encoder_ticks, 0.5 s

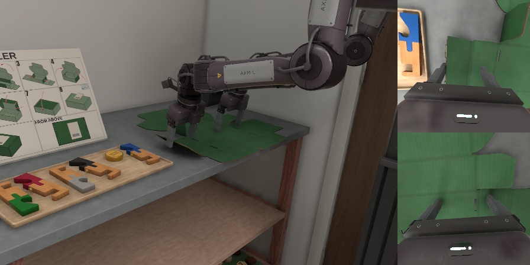R joints 11 -2 -20 64 4 -65 18, 504 -96 16, 18 0 -98, -2 -100 0, 110. L joints -6 3 1 86 -22 -63 20, 460 203 43, 26 -11 -96, -2 -99 11, 80. Torso joints 924. Base. Camera -249 976 422, 60 -73 -32, -75 -66 8
2168,2025,1815,2781,2099,1303,2248,110,1982,2088,2061,3025,1795,1330,2281,80,924,0,0,2048

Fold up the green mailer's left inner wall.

2173,2021,1814,2756,2101,1320,2252,110,1976,2030,2071,3088,1759,1267,2300,80,924,0,0,2048
